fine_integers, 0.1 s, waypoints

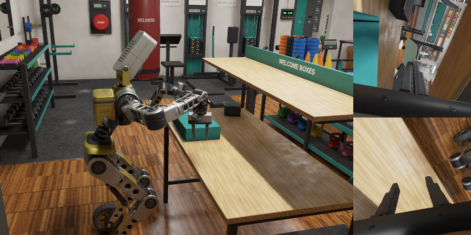R 379 -355 126, 6 0 -100, -93 37 -6, 51. L 504 161 195, 97 -6 -22, 22 -1 98, 0. Base. Camera -114 -1794 750, 24 91 -33, 97 -24 2
37891,-35520,12564,-17292,25641,-549,5127,50415,16150,19514,14033,13217,10544,11,0,0,0

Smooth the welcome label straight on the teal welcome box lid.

40559,-33095,13564,-17168,25691,-523,4428,49688,13239,19514,14269,12552,10248,34,-7,1,0
